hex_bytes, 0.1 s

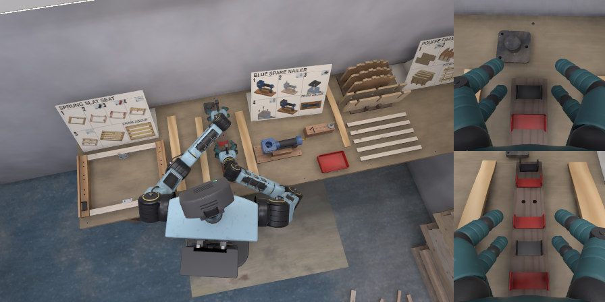R -4 1314 467, -16 60 78, 98 0 20, 58, tips 19 -37 131, 19 37 131, -19 37 131, -19 -37 131. L -46 1315 668, -14 77 63, 98 0 21, 58, tips 19 37 131, 19 -37 131, -19 -37 131, -19 37 131. Base. Camera 1400, 1 95 32, 100 -1 0

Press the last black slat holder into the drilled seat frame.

7A17FD83D8008008007B58008008008008008008008008008008008007B480884C8008008007C1800800800800800800800800800800800800800800800
